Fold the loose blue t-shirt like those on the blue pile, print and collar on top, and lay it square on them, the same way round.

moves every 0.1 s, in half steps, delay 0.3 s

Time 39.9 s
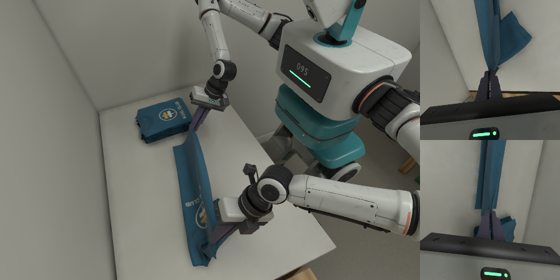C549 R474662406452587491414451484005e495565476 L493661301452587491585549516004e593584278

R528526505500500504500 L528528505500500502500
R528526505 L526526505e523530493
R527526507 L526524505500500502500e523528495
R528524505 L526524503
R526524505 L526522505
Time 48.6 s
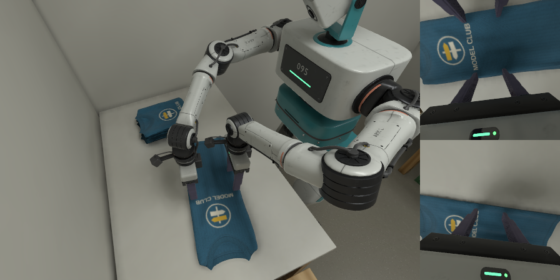C549 R473679351499600500481500598070e500595419 L510680358495600498481501598070e552587300

R498516500 L496526498
R500512500 L498524500
R500508500 L498520500500502502500
R500506500 L498516500
R500506500 L498512500
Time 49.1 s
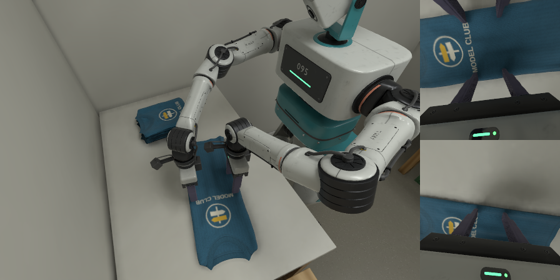C549 R473683351500600500481500598070e500598418 L509685358495600499481500598070e551590300

R500506500 L498510500
R498506500 L500508500
R498506500 L500508498
R500508500
R500508500
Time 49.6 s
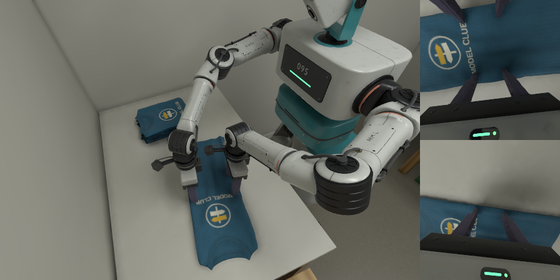C549 R473685351500600500481500598070e501599418 L508688358494600499482500598070e550592301

hold
R500504500
R500504500 L500506500
R498504500
R498504500
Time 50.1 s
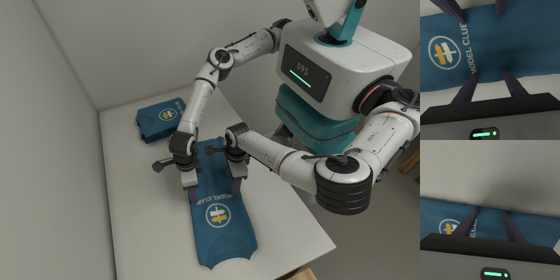C549 R473687351500600500481500598070e501600418 L508688358494600499482500598070e550592300

R500504500
R500504500
R500504500 L500508498
hold
hold
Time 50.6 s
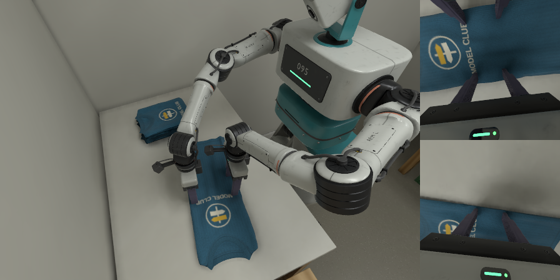C549 R473688351500600500481500598070e501600418 L508688358494600499482500598070e550592301

R500504500
R500506500
hold
R500506500
hold
R500506500
hold
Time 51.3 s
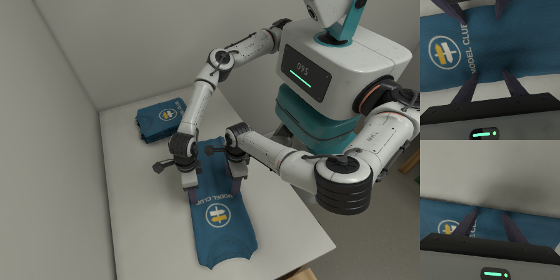C549 R473688351500600500481500598070e501601418 L508688358494600499482500598070e550592300

R500508500
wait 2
R500506500500500500491 L500508500500500500490
L500508500500500500490
L500508500500500498490
R500508500
L500508498500500500503
hold
R500508500500500498494 L500510498500500500494
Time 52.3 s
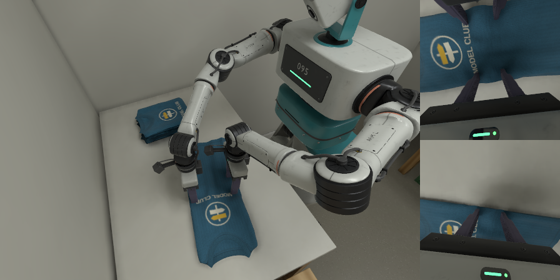C549 R473688351500600500481500598061e501601418 L508688358495600499482500598061e550592301

hold
L500508498500500500490
L500508498500500500490
L500508498500500500503
hold
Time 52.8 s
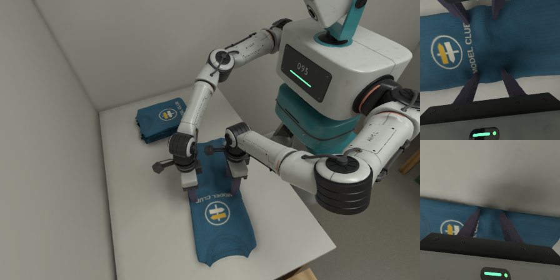C549 R473688351500600500481500598056e501601417 L508688358494600499482500598058e550592301

R500508498500500500492 L500508498500500498494
hold
hold
hold
R500510500
L502510500
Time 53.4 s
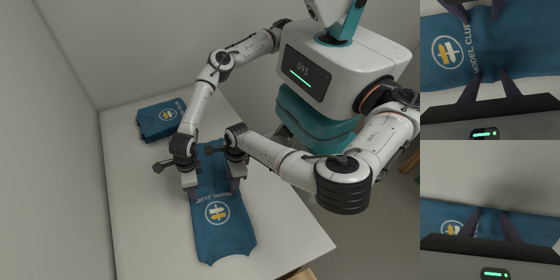C549 R473688351500600500481500598055e501601417 L508688358495600499482500598054e550592301

R500508500500500500493 L500510500500500500493
R500510500
hold
L502508498
R500510500500498500492 L502508498500498500492
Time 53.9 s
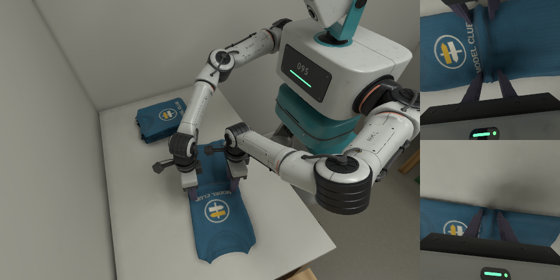C549 R473688351500600500482500598041e501601417 L508688358494600499482500598041e550592301

hold
hold
R500508500
R500508500500500500493 L500510498500500498493
L500508498
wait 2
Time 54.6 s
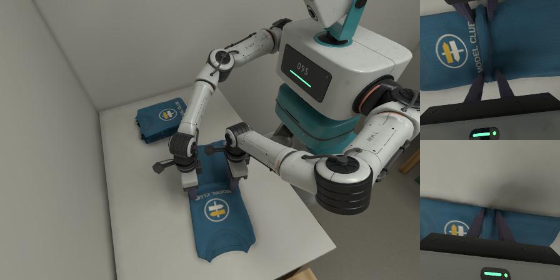C549 R473688351500600500481500598034e501601418 L508688358494600499481500598034e550592300

R500508500500500498492 L500508498500500500492
hold
hold
hold
R500508500500500500493 L502508498500500500493
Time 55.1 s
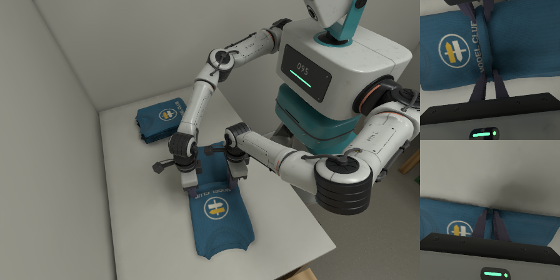C549 R473688351500600500481500598020e501601418 L508688358495600499481500598020e550592300

hold
hold
hold
R500508500500500500494 L500508500500500498494
hold
R500506500
